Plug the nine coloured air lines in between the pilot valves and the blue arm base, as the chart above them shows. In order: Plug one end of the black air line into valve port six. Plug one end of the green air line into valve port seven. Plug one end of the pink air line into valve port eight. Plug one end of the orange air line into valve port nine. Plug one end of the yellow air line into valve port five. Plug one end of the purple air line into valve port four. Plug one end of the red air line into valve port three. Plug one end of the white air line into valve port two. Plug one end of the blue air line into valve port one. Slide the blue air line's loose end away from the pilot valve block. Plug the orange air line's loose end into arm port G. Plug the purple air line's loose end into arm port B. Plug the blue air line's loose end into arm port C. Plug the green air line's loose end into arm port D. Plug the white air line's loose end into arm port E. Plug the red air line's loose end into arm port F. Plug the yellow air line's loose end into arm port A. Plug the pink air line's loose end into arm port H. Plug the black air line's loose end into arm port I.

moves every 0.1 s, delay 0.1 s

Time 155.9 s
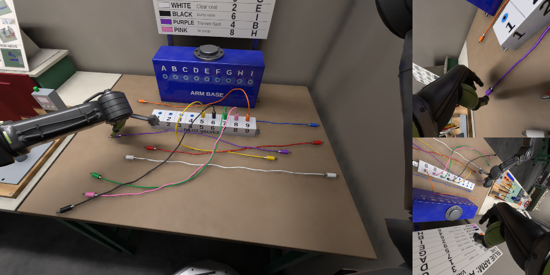C549 R520504390489559580432554451015t515526624i515568625m506544574r490540566l479539560e561505311 L424615364450586492516500401014t515474624i515432626m506457574r490460566l478461559e397559290 E492549

L503510499498501516500e520503514
L502510499499500513500e519505512
L501509499499500508500
L501506499499500504500
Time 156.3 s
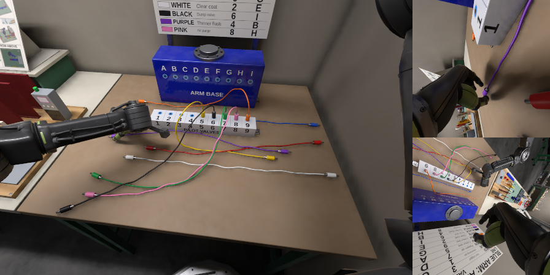C549 R520503390489559580432554451015t515526624i515568625m506544574r490540566l479539560e560504311 L424619364432572490515500401014t515474624i515432626m506457574r490460566l478461559e405561296 E492549

hold
Lt501500500
hold
Lt502500500i501501500
Lt502495500i501506500
Lt501495500
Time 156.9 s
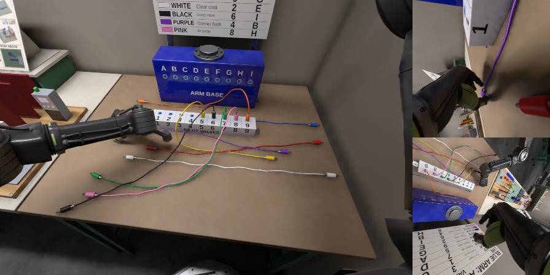C549 R520504390489559580431554451015t515526624i515568625m506544574r490540566l479539560e561505312 L424621365429569489515500401014t514474624i515432626m506457574r490460566l478461559e407562297 E492549

Li501507500
Lt501496500i501508499
Lt501496500i501508499
Lt501496500i501508499
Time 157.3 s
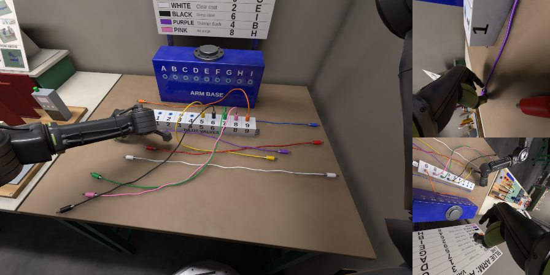C549 R520504390489559580432554451015t515526624i515568625m506544574r490540566l479539560e561505311 L424620365429569489515501401007t514469624i515436626m506457574r490460566l478461559e407562297 E492549

Lt501496500i501507500
Lt500496500i501507500
Lt501495498i502508497
Lt502484494i503517492m500500498r500500497l501500498
